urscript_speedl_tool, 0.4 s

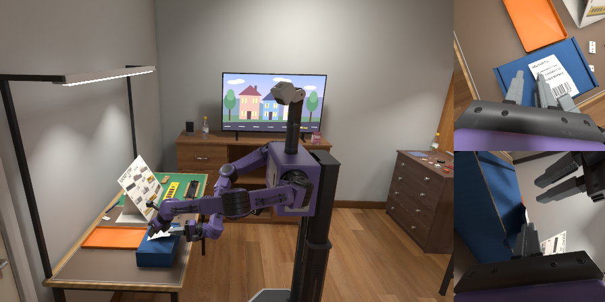R -250 797 1124, -100 9 2, -9 -100 0, 0. L -319 762 1069, -49 81 32, 56 1 83, 25. Base. Camera 1687, 1 32 95, 100 -2 0

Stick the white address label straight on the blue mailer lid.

speedl(in_tool([0.000, -0.021, 0.001, 0.19, 0.01, 0.00]), a=5) # right
rq_move(251) # right
speedl(in_tool([0.066, 0.064, 0.102, 0.10, -0.03, -0.12]), a=5) # left
rq_move(188) # left
set_base([0.000, 0.000, 0.000])
